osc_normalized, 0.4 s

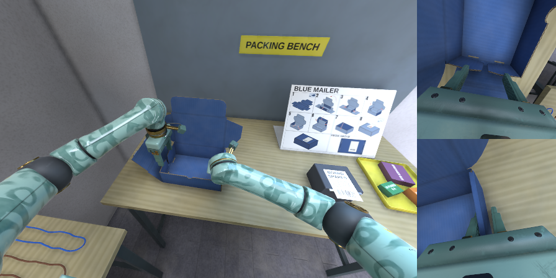R 513 11 896, 59 0 -81, -3 -100 -2, 22. L 509 251 944, 2 -1 -100, -100 3 -2, 76. Base. Head 9 43. Camera 136 13 1407, 72 12 -68, 16 -99 0

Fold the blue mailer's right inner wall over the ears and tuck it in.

[0.000, 0.001, -0.004, -0.001, 0.000, 0.005, 1.00, 0.000, 0.000, 0.000, 0.000, 0.000, 0.000, -0.38, 0.000, 0.000, 0.000, 0.000, 0.000]
